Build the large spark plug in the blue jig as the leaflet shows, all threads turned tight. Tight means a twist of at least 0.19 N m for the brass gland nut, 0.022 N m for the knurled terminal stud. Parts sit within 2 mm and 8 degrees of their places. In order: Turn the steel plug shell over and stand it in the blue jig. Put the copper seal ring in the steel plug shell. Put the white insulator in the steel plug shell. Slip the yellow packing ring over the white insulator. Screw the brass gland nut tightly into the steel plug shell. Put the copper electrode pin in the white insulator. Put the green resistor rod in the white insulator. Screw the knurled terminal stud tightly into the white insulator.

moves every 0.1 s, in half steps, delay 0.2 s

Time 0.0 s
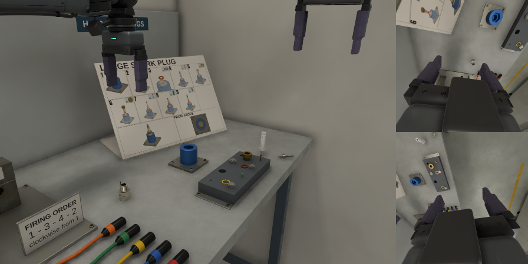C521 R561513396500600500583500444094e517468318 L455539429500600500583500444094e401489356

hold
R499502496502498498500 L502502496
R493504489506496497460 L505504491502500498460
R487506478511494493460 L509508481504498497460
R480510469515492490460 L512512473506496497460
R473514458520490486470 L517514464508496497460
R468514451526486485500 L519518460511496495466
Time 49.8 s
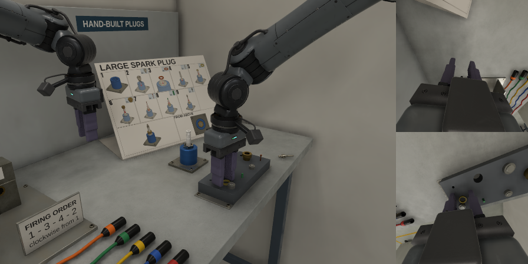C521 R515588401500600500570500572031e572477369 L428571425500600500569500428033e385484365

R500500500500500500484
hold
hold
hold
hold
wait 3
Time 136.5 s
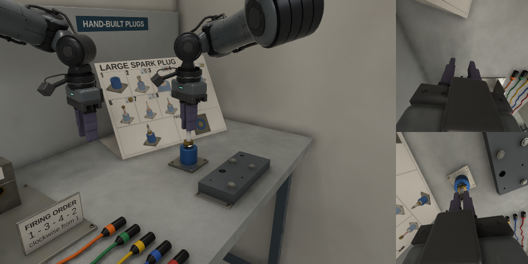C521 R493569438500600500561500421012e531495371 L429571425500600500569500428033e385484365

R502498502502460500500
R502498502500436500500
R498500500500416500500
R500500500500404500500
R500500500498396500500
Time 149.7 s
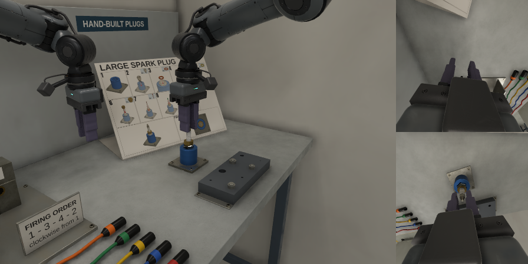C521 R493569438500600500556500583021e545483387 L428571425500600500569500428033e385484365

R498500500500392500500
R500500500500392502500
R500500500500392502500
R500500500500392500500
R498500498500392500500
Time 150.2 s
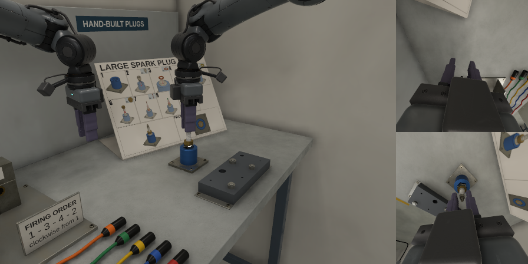C521 R493569438500600500457500591021e548477394 L428571425500600500569500428033e385484365

R500500500500392500500
R502498502500392500500
R500498500500394500500
R498500500500402502500
R500500500500416502488
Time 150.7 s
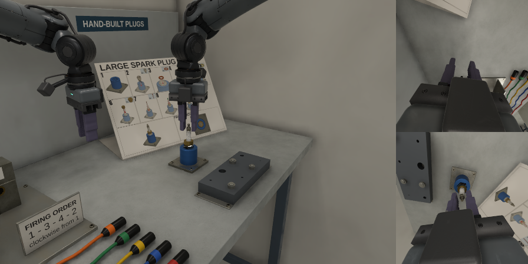C521 R493569438500600500400500510021e549470400 L428571425500600500569500428033e385484365

R500500500500438500500
R500500500500458500500
R500500500500478500500
hold
hold
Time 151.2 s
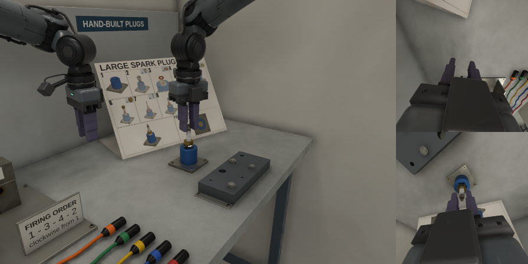C521 R493569438500600500418500443016e549466404 L428571425500600500569500428033e385484365

hold
hold
R500500500500520500500
R500500500500542500500
R500500500500564500500
R500500500500582500500
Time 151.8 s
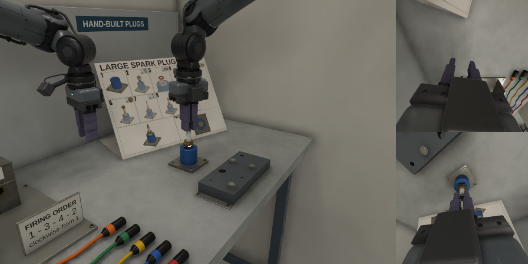C521 R493569438500600500414500449011e549466404 L428571425500600500569500428033e385484365

R498500500500596500500
R498500500500606500500
R500500500500608500500
R500500500500608500500
R500500500500608500500
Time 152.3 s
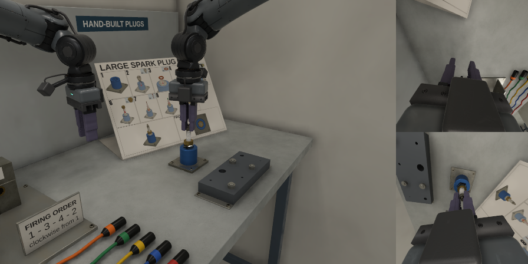C521 R493569438500600500406500533011e549471399 L428571425500600500569500428033e385484365

R500500500500608500500
R500500500500608500500
R500500500500608500500
R500500500500608500500
R500500500498608500500
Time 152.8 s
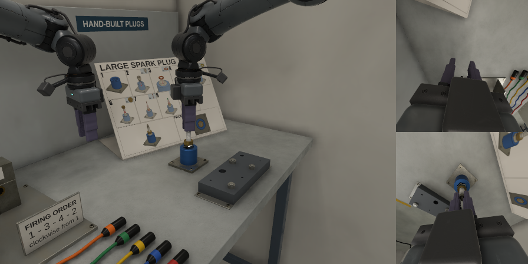C521 R493569438500600500480500598011e548478393 L428571425500600500569500428033e385484365

R498500500500608500500
R498500500500610500500
R500500500500610500500
R500500500500608500500
R500500500500608500500
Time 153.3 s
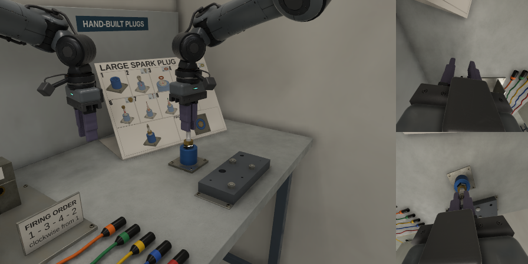C521 R493569438500600500575500566011e545484386 L428571425500600500569500428033e385484365

R500500500500608500500
R500500500500608500500
R500500500500606500500
R500500500500596500500
R500500500500584500510
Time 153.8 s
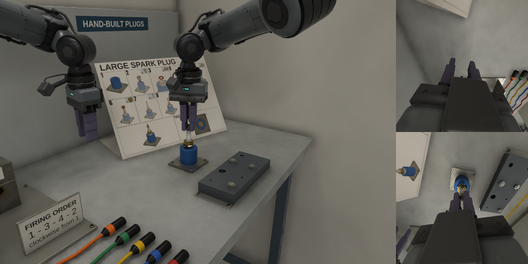C521 R493569438500600500595500469011e538491378 L428571425500600500569500428033e385484365

R500500500500562500500
R500500500500540500500
R500500500500520500500
R500500500500504500500
R500500500500482500500
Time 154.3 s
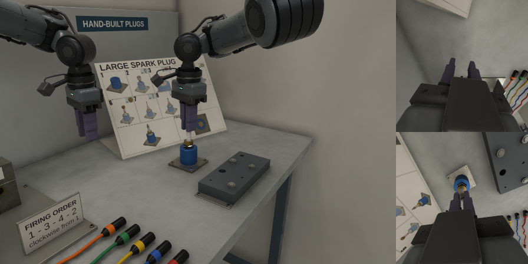C521 R493569438500600500560500420018e531495371 L428571425500600500569500428033e385484365

R500500502502458500500
R500500502502436500500
R500500500500418500500
R500500500500404500500
R500500500500394500500
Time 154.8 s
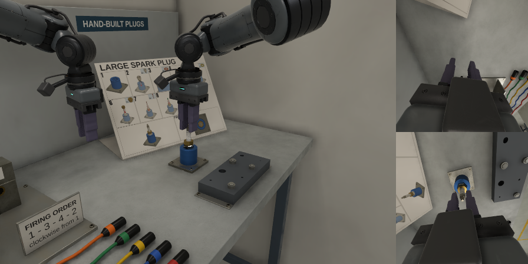C521 R493570438500600500585500447021e534494373 L428571425500600500569500428033e385484365

R500500500500392500500
R500500500498392500500
R500498500498392500500
R500498500500392500500
R500500500500392500500
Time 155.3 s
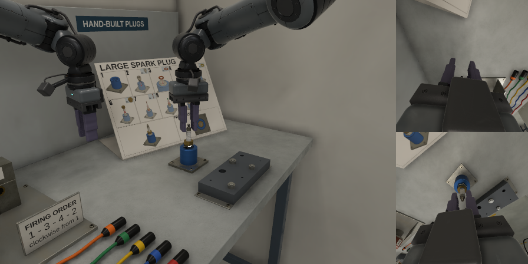C521 R493570438500600500585500553021e543486384 L428571425500600500569500428033e385484365

R500500500500392500500
R500500502500392502500
R500500500500394500500
R500500500500392500500
R498500500500390500500
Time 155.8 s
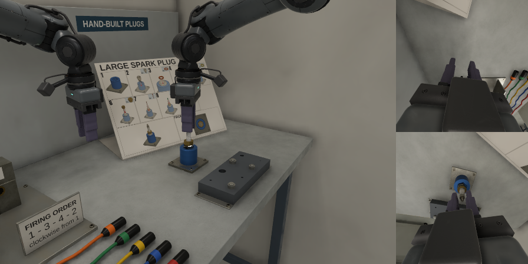C521 R493570438500600500498500600021e547479391 L429571425500600500569500428033e385484365

R500498500500392500500
R500498500500392500500
R500500500500392500500
R500500500500392500500
R500500500500392500500
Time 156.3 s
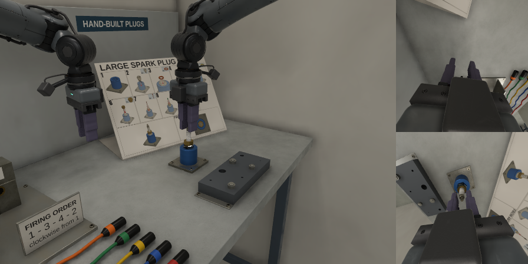C521 R493569438500600500418500557021e549474397 L428571425500600500569500428033e385484365

R500500500500394500500
R500500500500402500500
R500500500500416500488
R500500500500438502500
R500500500500458500500
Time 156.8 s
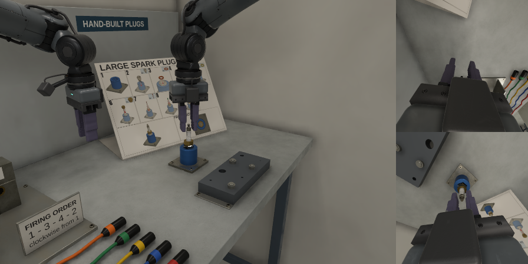C521 R493570438500600500407500464021e549468402 L428571425500600500569500428033e385484365

R500500500500480500500
R498500500500494500500
hold
hold
hold
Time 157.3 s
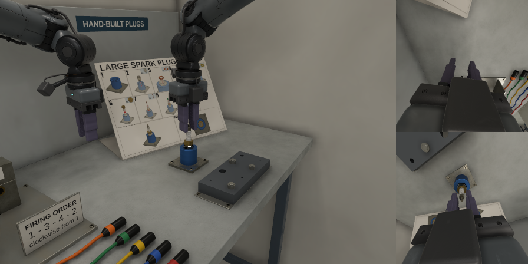C521 R493570438500600500420500440016e549466404 L428571425500600500569500428033e385484365

hold
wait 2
R500500500500520500497
R500500500500542500500
R500500500500564500500
R500500500500582500500
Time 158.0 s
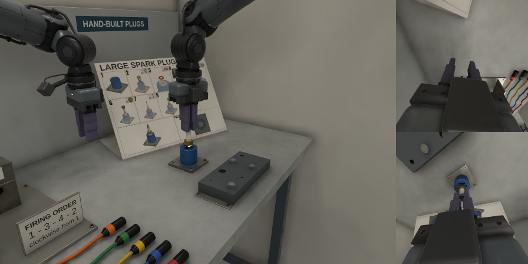C521 R493570438500600500416500446011e549466404 L428571425500600500569500428033e385484365

R500500500500596500500
R500500500500604500500
R500500500500608500500
R500498500500610500500
R500498500500608500500
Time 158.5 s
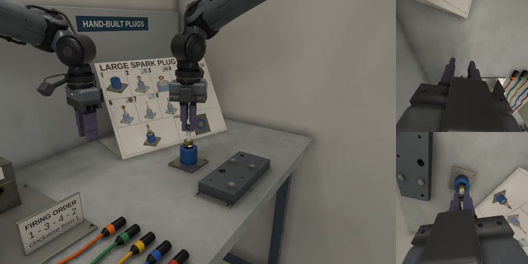C521 R493570438500600500403500522011e549471399 L428571425500600500569500428033e385484365

R500500500500608500500
R500500500500608500500
R500500500500608500500
R500500500500608500500
R500500500500608500500
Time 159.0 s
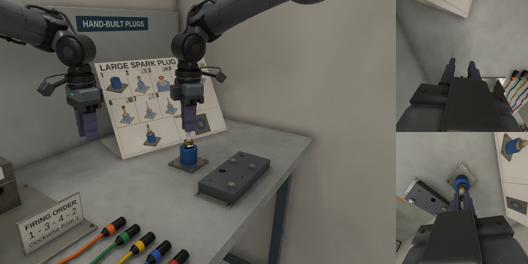C521 R493570438500600500470500595011e548477393 L428571425500600500569500428033e385484365

R500500500500608500500
R500500500500610500500
R500500500500610500500
R500500500500608500500
R500500500500608500500
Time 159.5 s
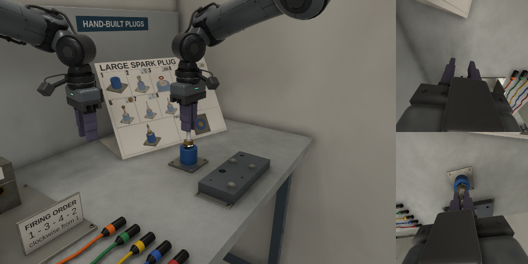C521 R493570438500600500567500574011e545484386 L428571425500600500569500428033e385484365

R498500500500608500500
R498500500500608500500
R500500500500608500500
R500500500500598500500
R500500500500582500510
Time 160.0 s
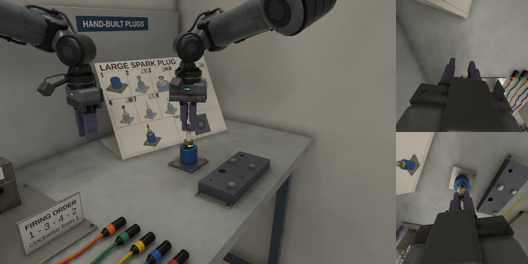C521 R493569438500600500598500480011e538491378 L428571425500600500569500428033e385484365

R500500502502562500500
R500500500502542500500
R500500500500522500500
hold
hold
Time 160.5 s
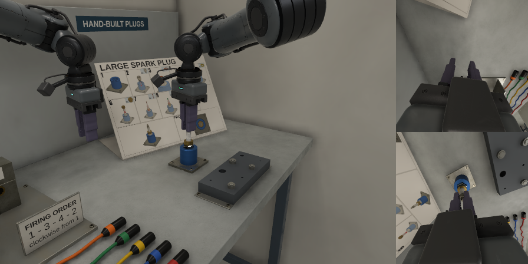C521 R493569438500600500562500421011e532495371 L428571425500600500569500428033e385484365

hold
hold
R500494500e489504489
R502486500e480508485
R508476503e472508484
R523468509500500500528e466508485
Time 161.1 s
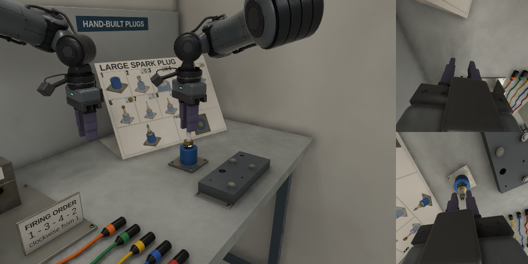C521 R493569438500600500559500419021e530496370 L429571425500600500569500428033e385484365

R543466514e460508485
R560466518e455506488
R576468522e460502495
R585470527e473500503
R581472525500500498500e485500506
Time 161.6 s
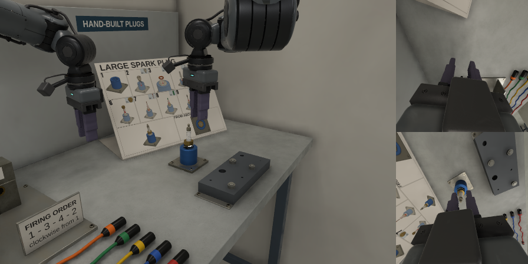C521 R502561441499600500559500419025e520498366 L428571425500600500569500428033e385484365

R568476521e495498507
R550482517e503498504
R533488512e506500501
R515496506
hold
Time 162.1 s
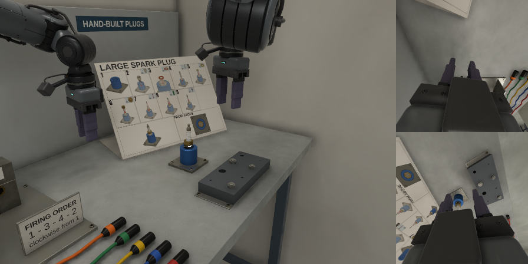C521 R522554447499600500559500419049e516497367 L428571425500600500569500428033e385484365

R500500500
hold
hold
hold
hold
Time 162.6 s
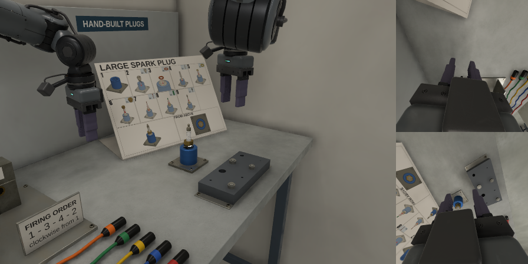C521 R523553447500600500559500419049e516497367 L428571425500600500569500428033e385484365

hold
hold
hold
hold
hold
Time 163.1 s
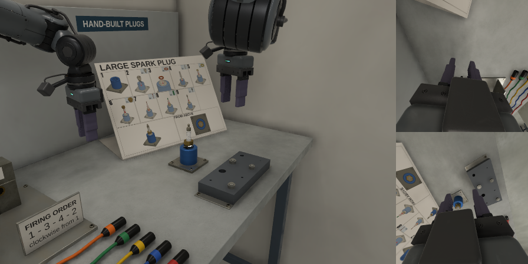C521 R523553447500600500559500419049e516497367 L428571425500600500569500428033e385484365

done
